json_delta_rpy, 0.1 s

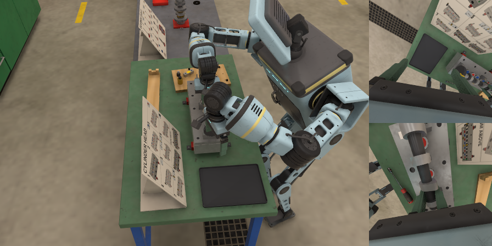R 434 -126 198, -2 -3 -100, 96 -29 -1, 22. L 550 212 338, 0 0 -100, 0 -100 0, 110. Base. Camera 895 898 1229, -22 -66 -72, -93 36 -4

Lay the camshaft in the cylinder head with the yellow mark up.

{"right": {"position": {"x": 0.0, "y": 0.1, "z": -1.7}, "grip": 0.00}}
